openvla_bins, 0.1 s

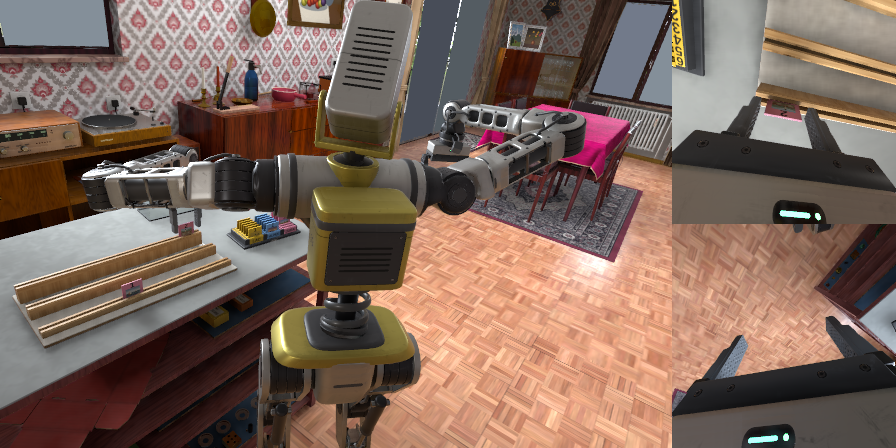R 307 -119 1242, -10 89 44, -98 -1 -21, 110. L -439 4 1245, -11 89 44, -67 26 -70, 62. Base. Camera 684, 10 -89 -44

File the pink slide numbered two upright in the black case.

128 128 128 128 128 128 255 128 128 128 128 128 128 103 128 128 128
